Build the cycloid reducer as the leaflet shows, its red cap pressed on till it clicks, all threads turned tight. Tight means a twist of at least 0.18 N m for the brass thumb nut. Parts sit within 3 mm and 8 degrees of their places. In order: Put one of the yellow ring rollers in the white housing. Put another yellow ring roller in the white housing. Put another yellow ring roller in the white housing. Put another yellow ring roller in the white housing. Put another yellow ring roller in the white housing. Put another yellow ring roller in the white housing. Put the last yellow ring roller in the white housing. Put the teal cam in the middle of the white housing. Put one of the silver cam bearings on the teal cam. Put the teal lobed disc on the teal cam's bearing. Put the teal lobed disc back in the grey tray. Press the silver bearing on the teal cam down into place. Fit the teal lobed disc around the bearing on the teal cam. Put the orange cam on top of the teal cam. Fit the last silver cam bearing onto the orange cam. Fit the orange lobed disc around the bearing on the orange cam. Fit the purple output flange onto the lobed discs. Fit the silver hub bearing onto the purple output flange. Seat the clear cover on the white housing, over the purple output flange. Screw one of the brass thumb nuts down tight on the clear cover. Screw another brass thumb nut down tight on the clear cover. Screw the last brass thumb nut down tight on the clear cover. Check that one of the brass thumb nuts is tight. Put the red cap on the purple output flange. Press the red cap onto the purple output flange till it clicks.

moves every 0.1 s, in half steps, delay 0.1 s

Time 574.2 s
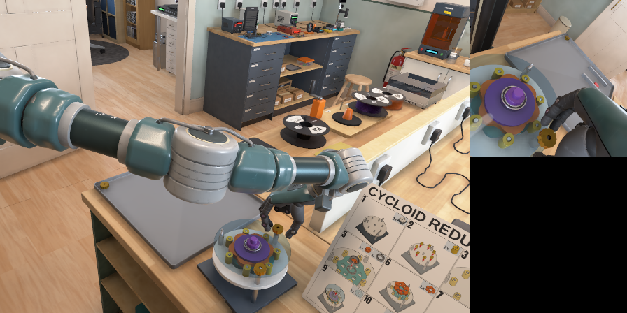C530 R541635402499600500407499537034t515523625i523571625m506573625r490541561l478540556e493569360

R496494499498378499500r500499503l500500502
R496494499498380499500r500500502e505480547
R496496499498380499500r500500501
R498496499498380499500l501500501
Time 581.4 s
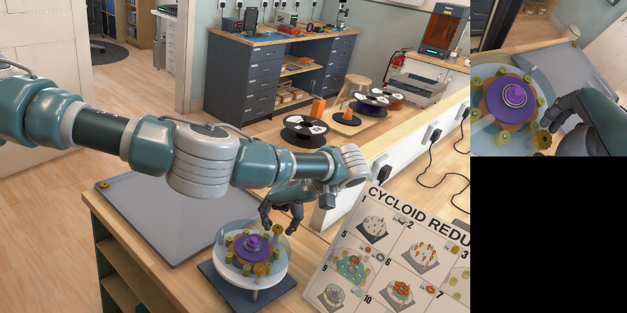C530 R540634403501600502403500526032t514523625i524570625m507570626r490539563l478540558e494568365

R496496499496380499500
R497496497498378499500r500501501l501499501
R499498496498380499500r500501501e501474496
R499498498498380499500r500501501
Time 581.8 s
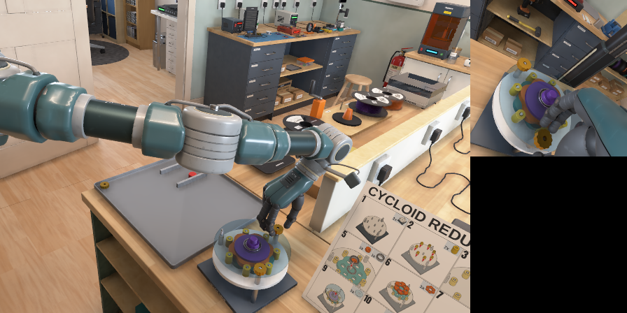C530 R540634403500600501417500444032t515523625i524570625m507570626r490539565l478540559e495566375

R498498501498380499500
R496498501498380499500r500500501
R496498501500380500500
R496498501499380502500e487478430
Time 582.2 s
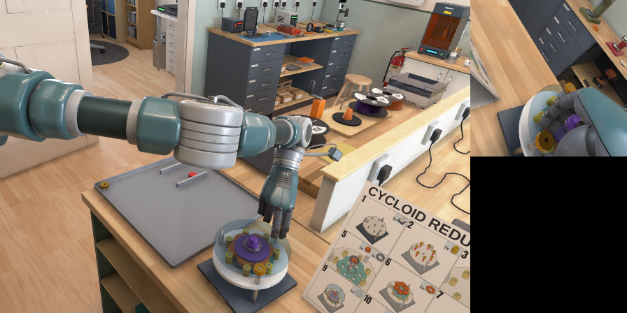C530 R541634403500600500488500401031t515523625i524570625m507570626r490540566l479539560e495560367

R496500501499382502500
R496500501500382500500
R496500501500380500500
R496498501500380500500
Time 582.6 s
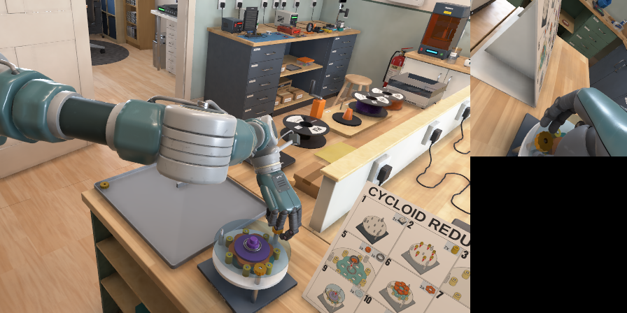C530 R540634403499600500567501426031t515523625i524570625m507570626r490540566l479539560e491557350

R494500500500384500500
R496498501502402499500
R496498499502422499500
R498498499502448501500
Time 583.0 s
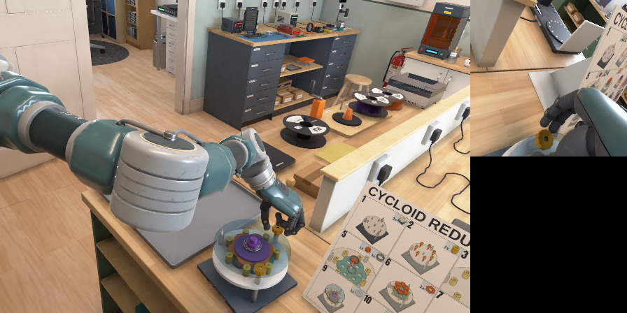C530 R540634403500600499600500497031t515523625i524570625m507570626r490540566l479539560e483559331

R498500499500468500500
R500498500500484500500
R498498499
hold
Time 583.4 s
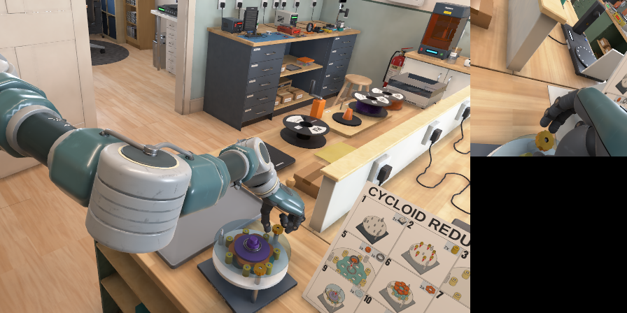C530 R540634403500600499597500525031t515523625i524570625m507570626r490540566l479539560e479559326

hold
Rt500506500i500495500m500494500
hold
R496500499500502500500t500506500i500495500m500494500
Rt500501500i500495500m500494500
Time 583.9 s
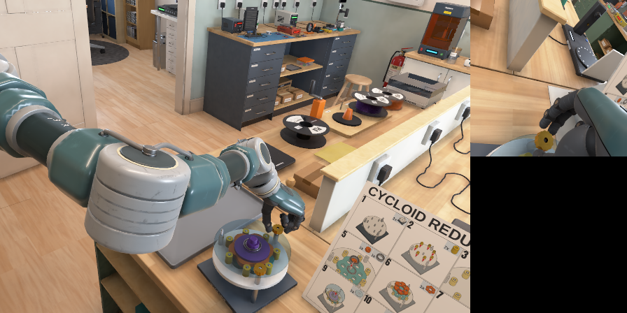C530 R540634403500600500597500525024t515527625i524566625m507566626r490540566l479539560e479560326

R496498501501502498500i500495500m500499499
R498498501501504498500t500502499i500499500m499498499
R496500501500516500500t500511497i499498499m499495498r500500499l500500499
R496498499500536500500t501519495i499494498m499491497r500500497l500500497
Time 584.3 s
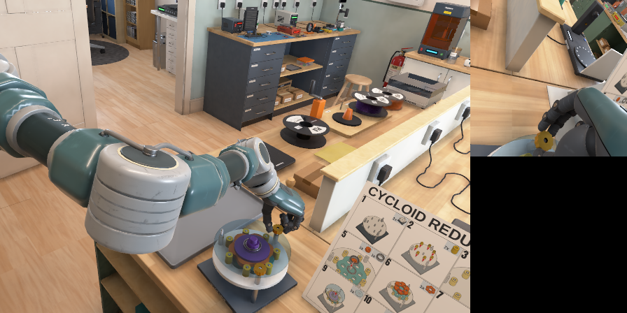C530 R540634403500600500597500523021t515527625i524563626m507564626r490540566l479539560e479560326

R498498499500572500500i499493498l501500497
R500498500500604500500t502516496r500500497
R502498501500620500500m500491496r500500497l501501497
R502496501498624499500t503518494i498492497m500490496
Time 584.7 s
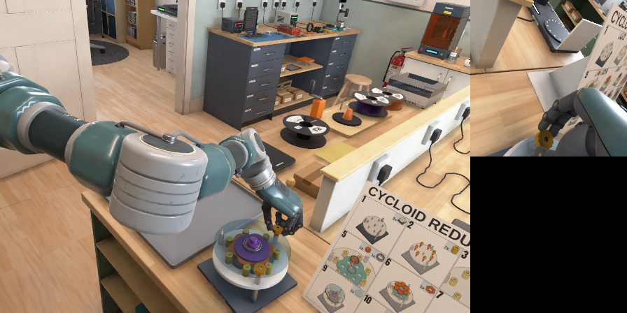C530 R540634403500600500597500477018t515530625i524563625m506564626r490540563l479539557e485559335

R501496498498624499500t503521493i498492497m500489496r500500497l500500498
R501496498498624499500t504523492i498492497r500500497l500500498
R499496498501624498500l500500498
R499496498501624498500m500489495r500501498l500501498e519492591
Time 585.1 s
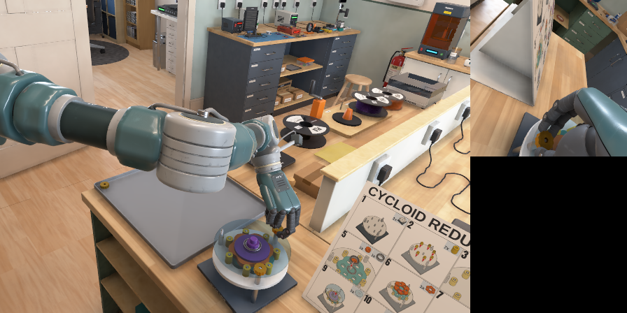C530 R540634403500600500545500411018t514530625i523562625m506563626r491540560l479539554e493560355

R499496498500624500500
R499494498500626500500
R499496498502626499500i499491497r499501499l500501499
R496494499502624499500
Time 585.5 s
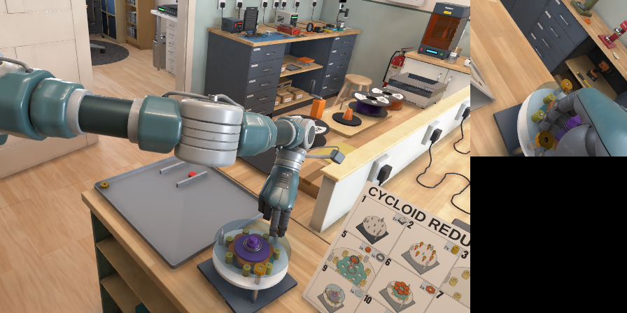C530 R540634403500600500460500409018t514530624i523562625m507564626r491541558l479540552e495562371

R496496499502624499500
R496496499502624499500t505521493r500501499l500501499
R494496498501624498500
R494498498501624498500
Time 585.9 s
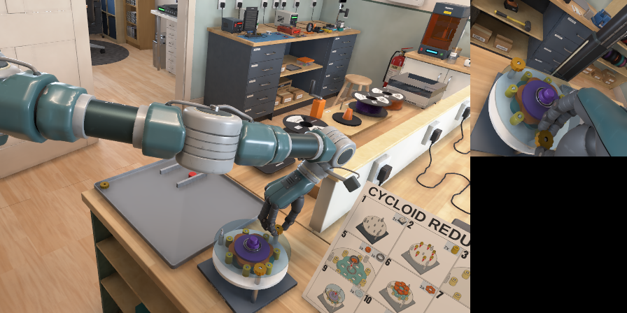C530 R540634403500600500404500473017t515531624i524563625m507564626r490541557l478541551e495567375

R496498499502624499500
R494498500502624499500e478490383
R494498500502626499500
R496498501502622499500
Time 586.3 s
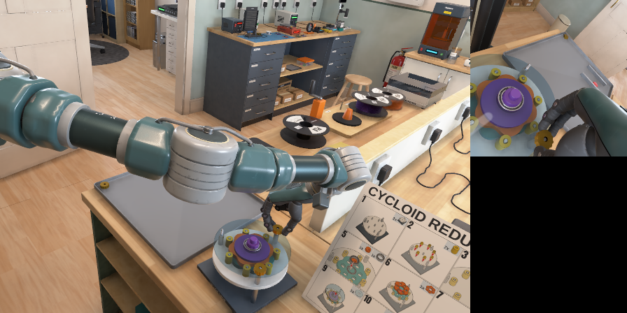C530 R540634403500600500417500557017t516530624i524563625m507563625r490542556l478542551e493567356

R495498503502604499500
R495498503502580499500
R495498503502554499500
R495498503501534498500
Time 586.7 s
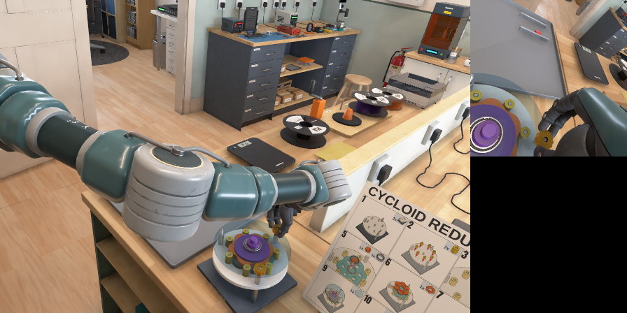C530 R540634403499600500477500597017t516530624i524562625m507563625r490542556l478542551e485564335

R495498503501516498500
hold
hold
Rt502517495i498493498m499492497r500501500
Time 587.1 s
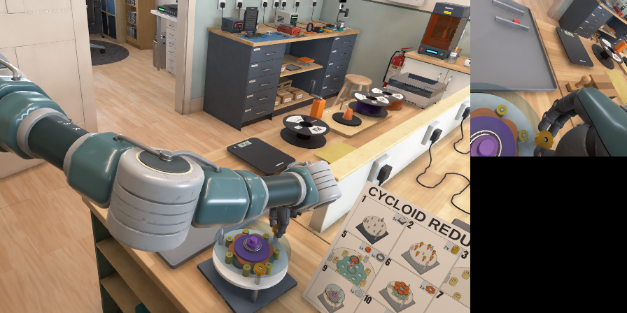C530 R540634403499600500493500600017t516530625i524562625m507563625r490542556l478542551e483563331

R495498503501498498500t501506498i499498499m500497499
R495498503501494498500t500499500i500501500m500501500r500499500
R495498503501488498500r500499500
R498498501501468498500t501499500i501502500m500502500
R498498499500444500500t501499500i500503500m500503500
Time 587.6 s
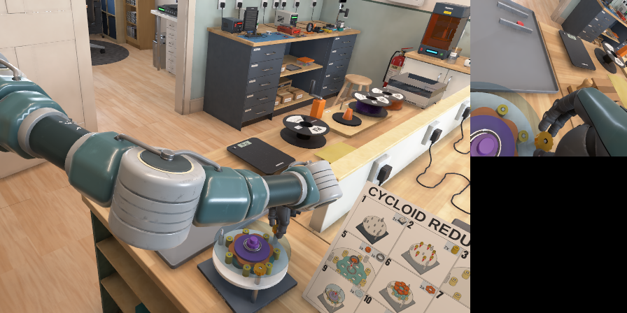C530 R540634403500600500486500599022t515527625i524563625m506564625r490542556l478542551e483564332

R498500499498416499500t500495500i500506501m500506500r500500501l500499501
R498498499498394499500t499496499i500505500m500505500r500498503
R498496499500382500500r500499506l501498505
R498496499500378500500t499500500r500499504l500499504
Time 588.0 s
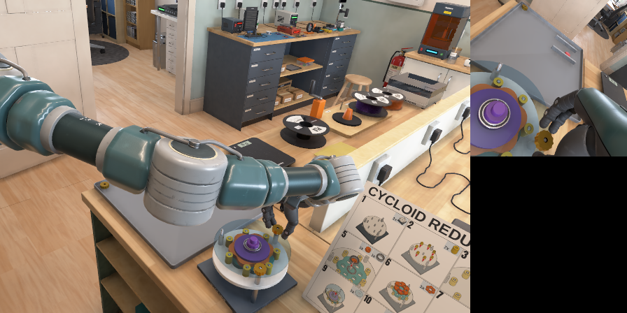C530 R540634403500600500431500572031t515523624i524569625m507570625r490540558l478541552e490567346

R496496499498378499500r500500503l501499506
R496494499498378499500t500501500i499501501r500500502
R497494497498378499500r500500502l501499503e510490588
R497496497498378499500r500500502
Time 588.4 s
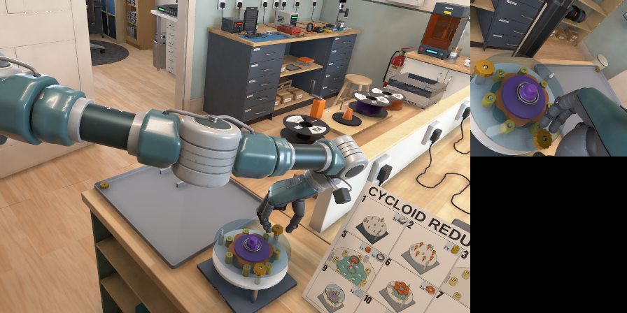C530 R540634403500600502400500495032t515523624i524570625m506570625r490540563l479540558e495569370

R499496498496378499500r500500502l500500501
R497498497496378499500r500500502l500500501
R498498499498380499500
R498498499500380500500
